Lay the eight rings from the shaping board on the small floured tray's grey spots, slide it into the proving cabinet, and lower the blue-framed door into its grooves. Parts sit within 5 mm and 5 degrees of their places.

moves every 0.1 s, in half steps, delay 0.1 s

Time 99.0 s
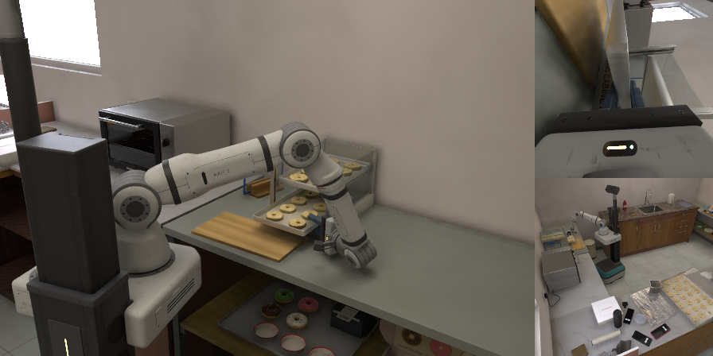C521 R538668594450501586498400499020e520589534

R498498499
hold
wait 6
R500498500504500500527
R500500500500500500500
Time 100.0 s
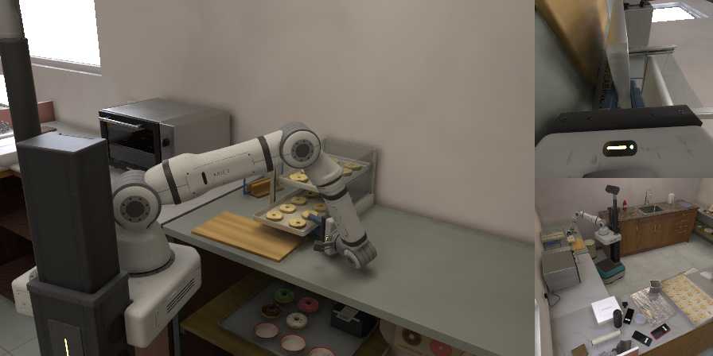C521 R538668594450500586498400499020e520589534

R500498500
hold
hold
hold
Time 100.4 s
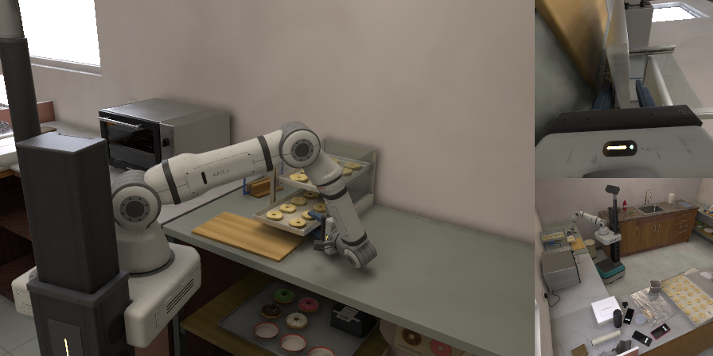C521 R538668594450501586498400499046e520589534

hold
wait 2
R496498495
R488498488
R477496475499502497500
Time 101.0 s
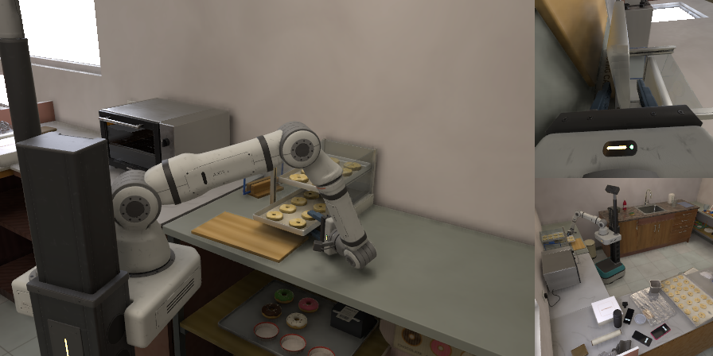C521 R538668594450500586498400499047e520589534

R467496458501504494500
R455498442503504490500
R447498432503506488500
R442498433502508485500
